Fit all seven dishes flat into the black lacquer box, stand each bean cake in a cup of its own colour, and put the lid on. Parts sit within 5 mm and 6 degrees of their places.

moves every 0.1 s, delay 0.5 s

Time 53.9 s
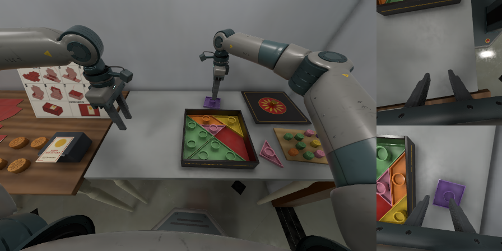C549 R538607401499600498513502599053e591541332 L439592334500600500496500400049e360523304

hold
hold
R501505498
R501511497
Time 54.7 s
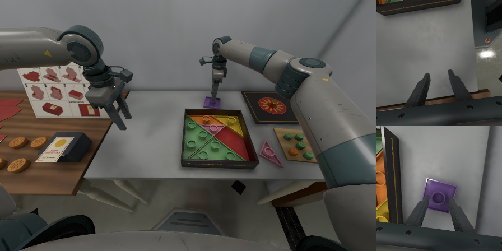C549 R539614408500600500513500599053e584546334 L439592334500600500496500400049e360523303

R501509499
hold
R501501499
R501500498500500500472
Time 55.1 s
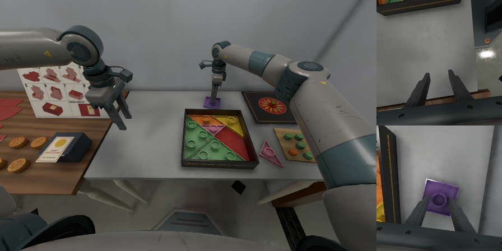C549 R539619407500600500513500599053e584548334 L439592334500600500496500400049e360523304

hold
hold
hold
hold
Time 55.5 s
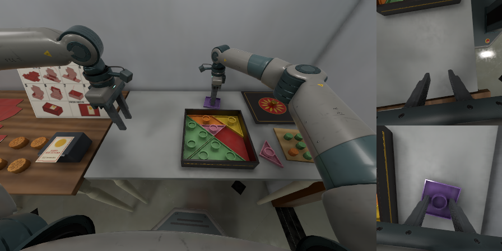C549 R539622407500600500513500599053e584550334 L439592334500600500496500400049e360523303

hold
R501487498
R501474496500501500500
R502458485500503500500
R505450471501507500500
R508454454500511500500
R511463441500514501500
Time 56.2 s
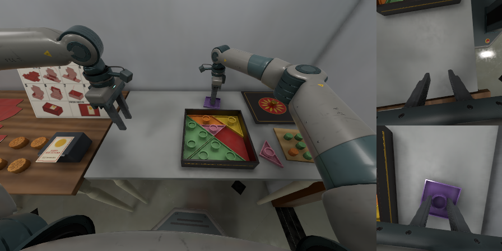C549 R539622407500600500513500599040e584550334 L439592334500600500496500400049e360523304

R512476432499516501500
R513485428499517501500e551489477
R513491426498518500500e547491476
R512495424498518500500e543493476
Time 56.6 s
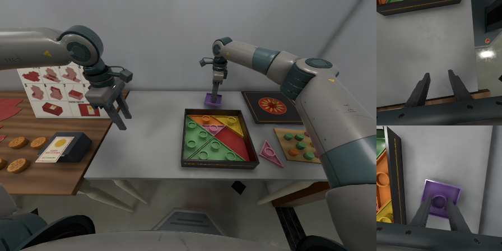C549 R540610402500600501518499598040e593542332 L439592334500600500496500400049e360523303

R512498424498519500500e541495475
R513500424499518500500
R512501427499518500500
R511502432499516500500
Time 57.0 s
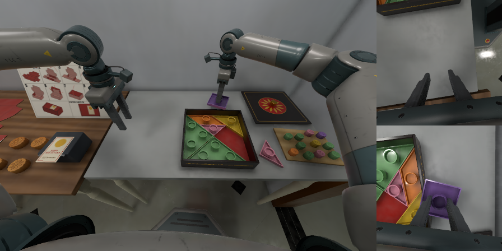C549 R543602381500600502535499594040e610538324 L439592334500600500496500400049e360523303

R509504444498514501500
R507505458498510501500
R504504475499506500500
R502502487
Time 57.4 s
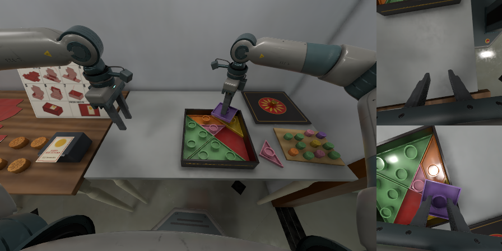C549 R547602358500600501553499585040e623536316 L439591334500600500496500400049e360523304

hold
hold
hold
hold
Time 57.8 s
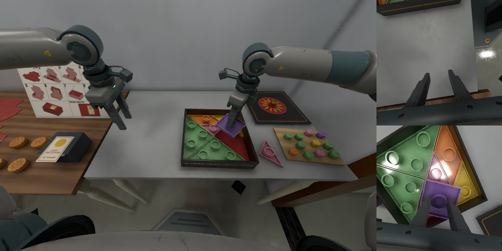C549 R549603341500600500565500576040e629536311 L439591334500600500496500400049e360523304

R500507499
R500515499
R500524498
R500528498
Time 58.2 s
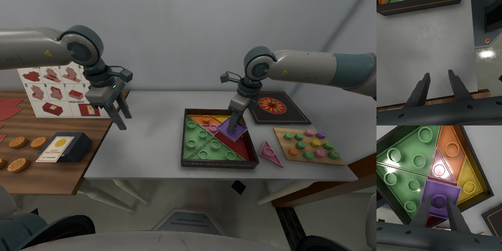C549 R550604339500600500566500575039e630536311 L439591334500600500496500400049e360523304

R500526499e502514501
R500522499e501511501
R501516499
R500512499
R500509501
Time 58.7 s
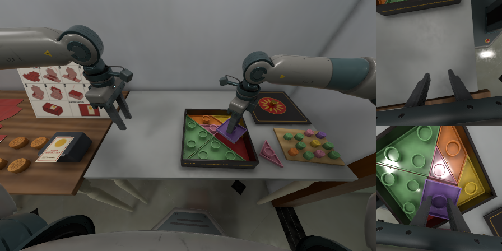C549 R549608339500600500566500575039e630539311 L439591334500600500496500400049e360523304

R500508501
R500507501
R501506500
R501504500
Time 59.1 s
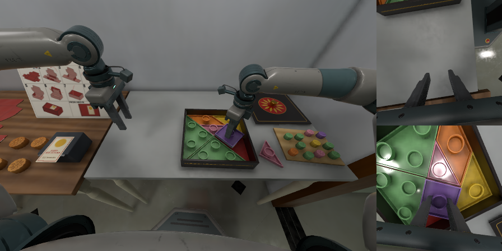C549 R549616339500600500566500575039e630543312 L439592334500600500496500400049e360523304

hold
hold
R500501499500501500510
hold
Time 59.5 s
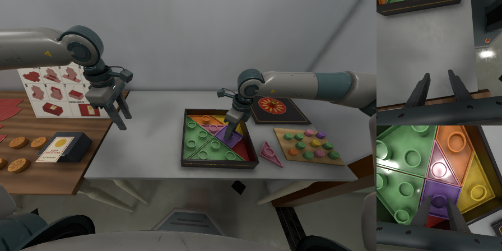C549 R549619339500600500566500575039e629545312 L439592334500600500496500400049e360523304

hold
hold
R501497499
R502488498500498500500
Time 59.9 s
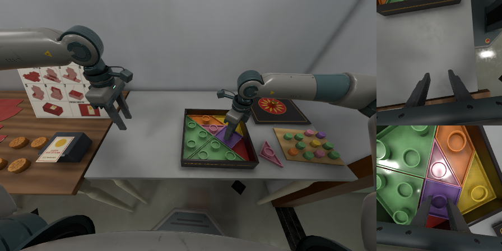C549 R550620339500600500566500575039e630546312 L439592334500600500496500400049e360523304

R506478496500497500500
R515469491501493500500
R526465485500488500503
R537470479500483500500
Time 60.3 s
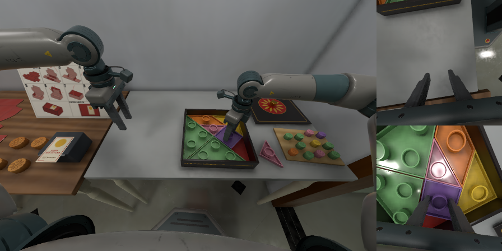C549 R549621339500600500566500575049e630546312 L439592334500600500496500400049e360523304

R545478475500479500500e537491460
R549487473500477500500
R550493472500477500500
R550499472500477500500
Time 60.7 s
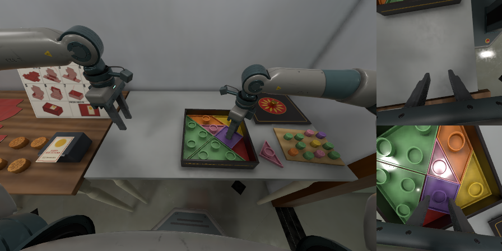C549 R553612337500600500561500579053e633542308 L439592334500600500496500400049e360523304

R550503472499477499500
R547508473499478499500
R542512476499480499500
R531516482500485500500
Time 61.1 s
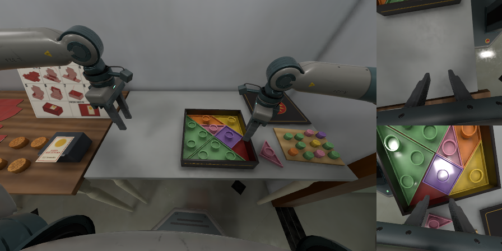C549 R568607329499600501540500592052e646540294 L439591334500600500496500400049e360523304

R521518488500490500500
R511513493
hold
R501502498
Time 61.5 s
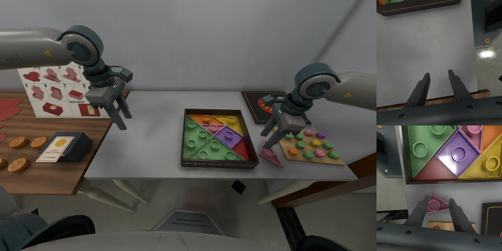C549 R582608322500600500519500598052e654543281 L439591335500600500496500400049e360523304

hold
hold
hold
hold
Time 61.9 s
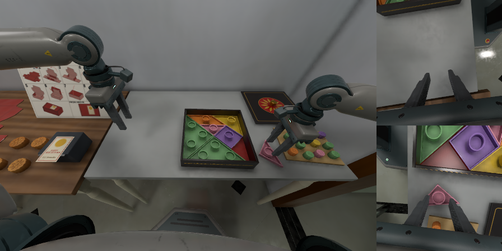C549 R588613318499600500508500600052e659546271 L439591335500600500496500400049e360523304

hold
R499500500
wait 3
R500508498e498499502
R499516498
R499522498
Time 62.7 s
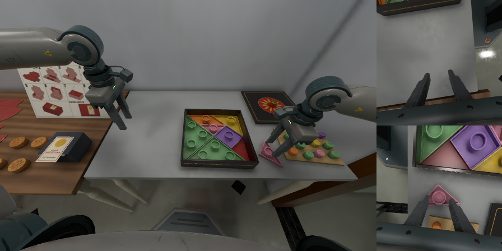C549 R588614318500600500508500600052e659547271 L439591335500600500496500400049e360523304

R499522498
R500515499
hold
hold
R500500499500500500472
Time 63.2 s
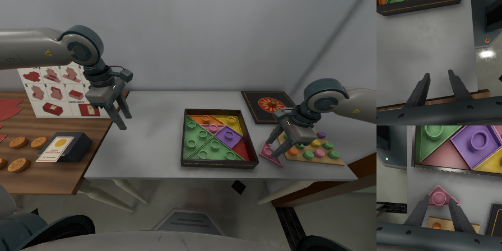C549 R588616318500600500508500600052e659547271 L439591335500600500496500400049e360523304

hold
hold
hold
hold
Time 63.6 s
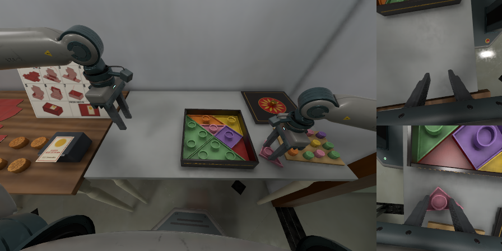C549 R588622318500600500508500600052e659549271 L439591335500600500496500400049e360523304

hold
R499488499
R498474499
R491457501500501500500
R482447501500503499500
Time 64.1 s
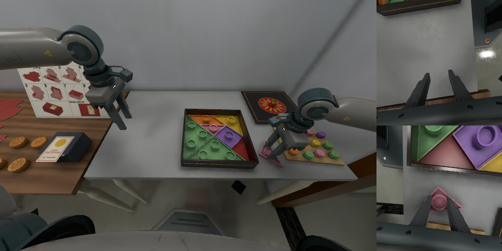C549 R588622318500600500508500600040e660549271 L439591335500600500496500400049e360523304

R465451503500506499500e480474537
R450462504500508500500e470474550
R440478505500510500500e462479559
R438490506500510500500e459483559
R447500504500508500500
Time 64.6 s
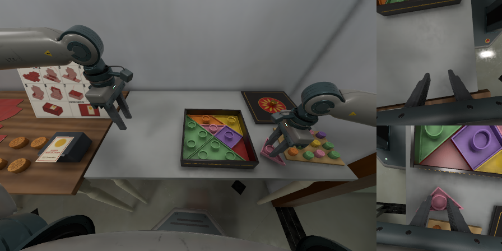C549 R588616318499600500508500600040e659547272 L439591335500600500496500400049e360523304

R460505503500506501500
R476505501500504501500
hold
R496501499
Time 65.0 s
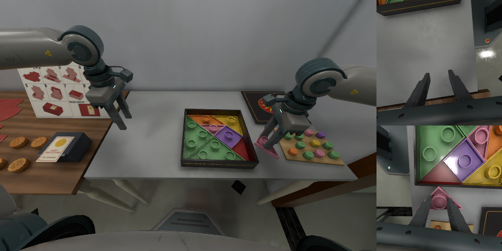C549 R574603320500600500516500599041e652539285 L439591335500600500496500400049e360523304

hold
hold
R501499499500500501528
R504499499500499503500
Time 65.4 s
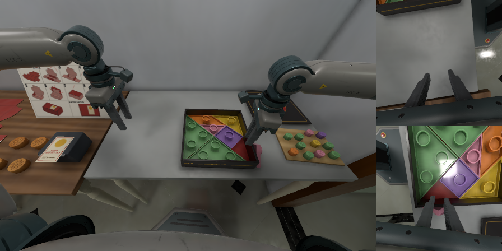C549 R560603321501600500524500597024e641536299 L439592335500600500496500400049e360523304

R509499499501498507500
R515499498502497513500
R521499498502496518500
R525499498502495521500
R527499498503494523500
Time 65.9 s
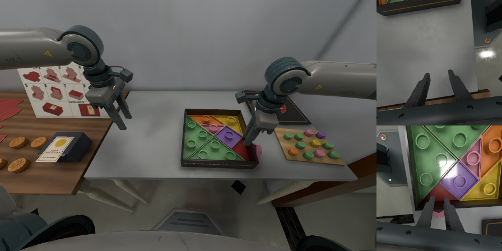C549 R559604321500600500525500597039e641537299 L439591335500600500496500400049e360523304

R527499498503494523500
R527499499503495523500
R527499499503495523500
R527499499503495523500
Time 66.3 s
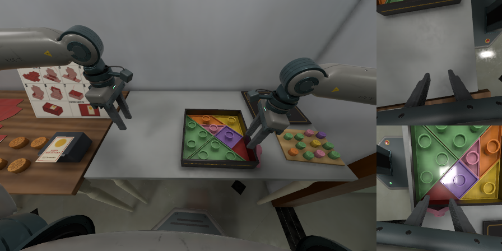C549 R563604321488599501522502598052e649541289 L439592334500600500496500400049e360523304

R526501499503494523500
R524503499503494523500
R521509499503494524500
R518514499503495523500
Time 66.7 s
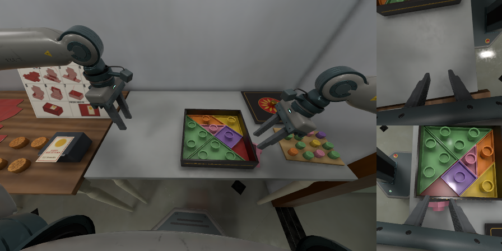C549 R572604321460592502514504599052e663549261 L439591335500600500496500400049e360523304

R515521499503495522500
R511526499503496521500
R507525499503496517500
R504520500502497513500
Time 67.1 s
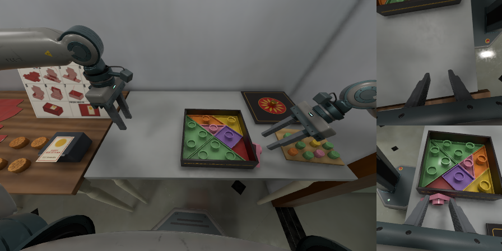C549 R579604320441580501507504600052e666552249 L439591335500600500496500400049e360523304

R502512499
R500505499
hold
hold
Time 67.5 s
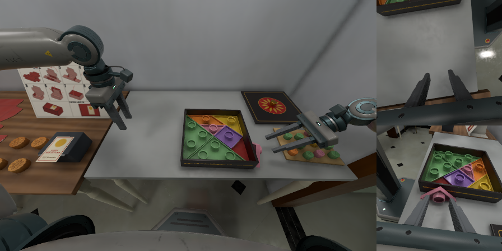C549 R585611320420560499499502600052e667556242 L439591335500600500496500400049e360523304

hold
R492504499
R484508499501499500500
R480511499
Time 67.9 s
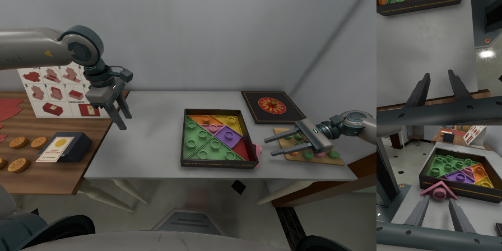C549 R586616320415553497497500600052e667557243 L439591335500600500496500400049e360523304

R479511499
R481510498
R484509498e498501511
R489506499500500500500e498500510
Re499499506
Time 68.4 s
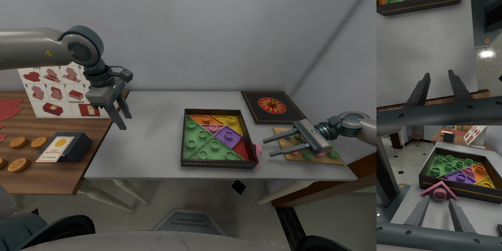C549 R583617320415553497497500600052e666558245 L439591335500600500496500400049e360523304

hold
R499499499500500500472
hold
hold
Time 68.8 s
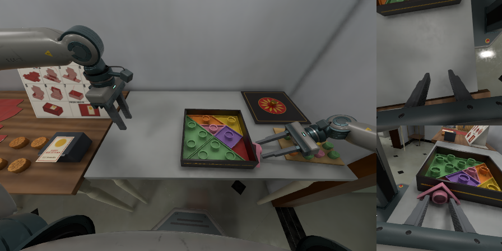C549 R577621320415553497496500600052e666559247 L439591335500600500496500400049e360523304

R500499499
hold
hold
R501489499500500499500
